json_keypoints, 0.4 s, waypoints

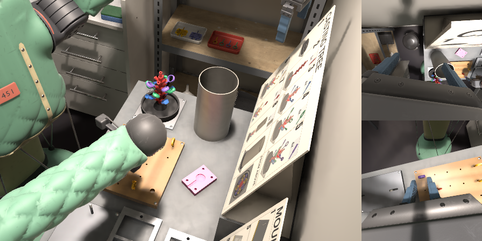R 518 -48 68, -48 -13 -87, -28 96 0, 28. L 722 415 321, 0 0 -100, 0 -100 0, 110. Camera 950 -413 899, -35 55 -76, 81 58 5
{"right": {"points": [575.4, -31.5, 172.6, 524.8, -70.4, 68.3, 511.6, -24.7, 68.4]}, "left": {"points": [721.9, 415.5, 441.4, 721.6, 350.2, 321.5, 721.6, 480.2, 321.2]}}

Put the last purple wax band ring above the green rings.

{"right": {"points": [561.0, -35.2, 143.8, 508.9, -74.8, 40.4, 495.8, -29.0, 40.4]}, "left": {"points": [721.6, 415.6, 441.4, 721.5, 350.4, 321.5, 721.4, 480.4, 321.3]}}
